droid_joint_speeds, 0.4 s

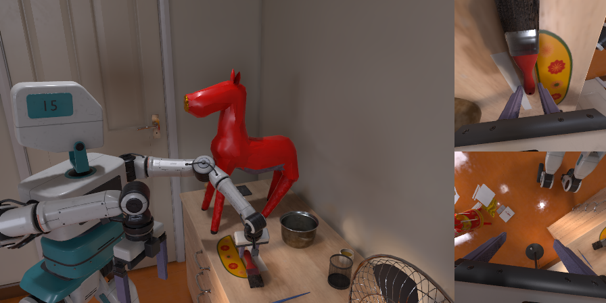R joints 129 34 -115 74 -60 98 -145, 516 -241 322, 0 0 -100, 0 100 0, 128. L joints 92 27 -125 56 -82 90 -26, 514 379 17, -30 39 -87, -79 -61 0, 41. Torso joints 264. Camera 1031 -807 980, -42 83 -37, 89 45 -1

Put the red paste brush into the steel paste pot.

[0.00, 0.00, 0.00, 0.00, 0.00, 0.00, 0.00, 0.00, 0.00, 0.00, 0.00, 0.00, 0.00, 0.00, 0.00, 0.74, 0.000]
